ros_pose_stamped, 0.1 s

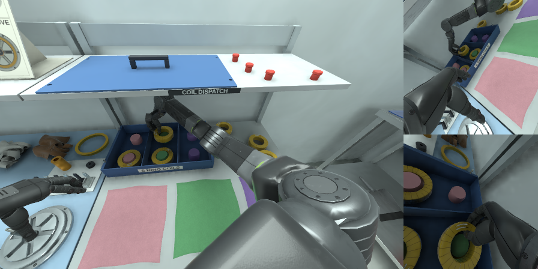R 665 -167 63, -9 -5 -99, 85 52 -10, 16, tips 15 31 124, 21 63 125, 4 62 125, -12 59 121, -27 61 109. L 371 184 203, 0 0 -100, -53 85 0, 96, tips 15 12 123, 21 -106 124, 4 -106 125, -13 -107 122, -28 -104 102. Base. Head -35 44. Camera 79 -47 591, 56 -42 -71, -58 -82 2
right_pose: {position: {x: 0.6645, y: -0.1672, z: 0.0633}, orientation: {x: -0.490, y: -0.870, z: 0.045, w: 0.026}}
right_gripper: {position: 0.0163}
right_thumb: {thumb_x: 0.0154, thumb_y: 0.0313, thumb_z: 0.1242}
right_index: {index_x: 0.0209, index_y: 0.0628, index_z: 0.1249}
right_middle: {middle_x: 0.0044, middle_y: 0.0624, middle_z: 0.1249}
right_ring: {ring_x: -0.0124, ring_y: 0.0588, ring_z: 0.1213}
right_little: {little_x: -0.0273, little_y: 0.0609, little_z: 0.1092}
left_pose: {position: {x: 0.3706, y: 0.1842, z: 0.2032}, orientation: {x: 0.274, y: -0.962, z: 0.001, w: 0.001}}
left_gripper: {position: 0.0960}
left_thumb: {thumb_x: 0.0151, thumb_y: 0.0120, thumb_z: 0.1231}
left_index: {index_x: 0.0211, index_y: -0.1056, index_z: 0.1242}
left_middle: {middle_x: 0.0040, middle_y: -0.1062, middle_z: 0.1253}
left_ring: {ring_x: -0.0125, ring_y: -0.1069, ring_z: 0.1215}
left_little: {little_x: -0.0281, little_y: -0.1044, little_z: 0.1022}
base: {forward: 0.0000, left: 0.0000, turn_left: 0.000}
head: {pan: -0.618, tilt: 0.760}

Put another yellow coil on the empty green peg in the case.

right_pose: {position: {x: 0.6640, y: -0.1669, z: 0.0598}, orientation: {x: -0.489, y: -0.870, z: 0.048, w: 0.027}}
right_gripper: {position: 0.0011}
right_thumb: {thumb_x: 0.0183, thumb_y: 0.0603, thumb_z: 0.1121}
right_index: {index_x: 0.0203, index_y: 0.0488, index_z: 0.1199}
right_middle: {middle_x: 0.0046, middle_y: 0.0554, middle_z: 0.1226}
right_ring: {ring_x: -0.0117, ring_y: 0.0577, ring_z: 0.1207}
left_pose: {position: {x: 0.3704, y: 0.1841, z: 0.2033}, orientation: {x: 0.274, y: -0.962, z: 0.001, w: 0.000}}
base: {forward: 0.0000, left: 0.0001, turn_left: 0.000}
